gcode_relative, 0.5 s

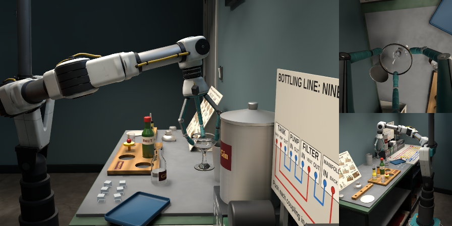R 709 -269 196, 18 -4 -98, -83 53 -17, 76, tips 0 -43 199, 38 23 199, -39 23 199. Base. Camera 615 -1276 481, -2 98 -19, 100 2 -2

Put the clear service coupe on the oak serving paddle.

G91 G1 X-75.6 Y70.1 Z54.5 A0.3 B0.1 C-0.1 S60.9
M100 (index) 0.2 -1.4 0.2
